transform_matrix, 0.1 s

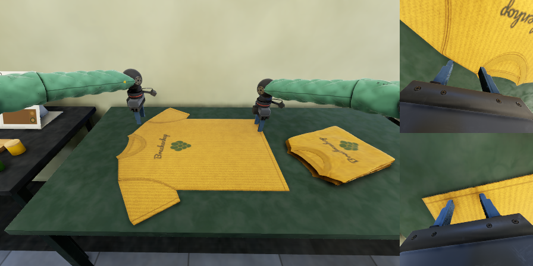R 950 -311 29, 0 0 -100, -100 1 0, 60. L 958 305 71, 0 0 -100, -100 1 0, 59. Base. Head 0 36. Camera 154 0 564, 81 0 -59, 0 -100 0
right matrix: -0.008 -1.000 -0.003 0.950 -1.000 0.008 0.000 -0.311 0.000 0.003 -1.000 0.029; gripper: 0.060
left matrix: -0.008 -1.000 -0.001 0.958 -1.000 0.008 0.000 0.305 0.000 0.001 -1.000 0.071; gripper: 0.059
base: 0.000 0.000 0.000
head: -0.001 0.620

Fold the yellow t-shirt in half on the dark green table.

right matrix: -0.008 -1.000 -0.001 0.951 -1.000 0.008 0.001 -0.310 -0.001 0.001 -1.000 0.024
left matrix: -0.010 -1.000 0.000 0.958 -1.000 0.010 0.000 0.306 0.000 0.000 -1.000 0.035
